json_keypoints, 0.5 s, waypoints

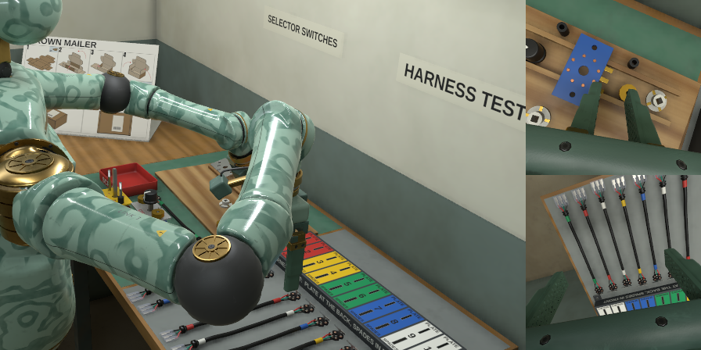R 380 -322 234, 0 0 -100, 0 100 0, 110. L 664 183 70, 50 11 -86, 20 -98 -1, 28. Base. Camera -77 -1044 764, 47 78 -41, 87 -49 6
{"right": {"points": [380.1, -321.9, 353.7, 379.9, -386.6, 233.6, 380.5, -256.6, 233.9]}, "left": {"points": [604.7, 169.6, 173.6, 669.3, 159.1, 70.2, 659.6, 206.1, 70.5]}, "base": [0.0, 0.0, 0.000]}

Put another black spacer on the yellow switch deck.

{"right": {"points": [380.3, -322.3, 353.5, 380.0, -386.9, 233.3, 380.7, -256.9, 233.7]}, "left": {"points": [648.9, 168.0, 154.8, 712.1, 146.4, 52.3, 710.5, 194.3, 52.4]}, "base": [-0.1, -0.1, 0.000]}
